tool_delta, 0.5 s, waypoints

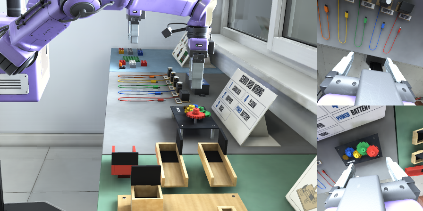R 116 253 1106, 1 100 0, -1 0 -100, 94. L -93 201 1577, 0 100 0, 16 0 -99, 94. Base. Camera 419, 1 29 96, 100 -4 0

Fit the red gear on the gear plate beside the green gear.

R491487478500499498500 L500500500 B500500500
